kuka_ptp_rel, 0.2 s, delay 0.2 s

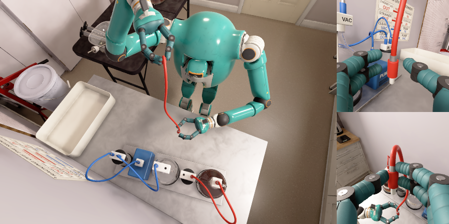R joints 110 44 -13 102 73 -98 125, 444 -29 639, 68 63 -37, 68 -73 -1, 8, tips 0 -13 145, 12 11 146, -12 13 146. L joints 28 37 -27 115 74 -10 64, 506 34 197, 62 -77 15, -79 -61 9, 29, tips 0 23 146, 12 -23 147, -12 -23 147. Torso joints 469. Base. Camera 746 148 1006, -35 -24 -90, -37 92 -10

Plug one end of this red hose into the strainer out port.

R: GRIP(0.0)
L: PTP_REL {A1 0.00, A2 -0.04, A3 0.01, A4 -0.01, A5 -0.05, A6 -0.03, A7 0.02}
L: GRIP(13.9)
L: SET_thumb({thumb_x 0.0, thumb_y -1.0, thumb_z 1.2})
L: SET_index({index_x 0.0, index_y 1.6, index_z 0.8})
L: SET_middle({middle_x 0.0, middle_y 1.6, middle_z 0.8})
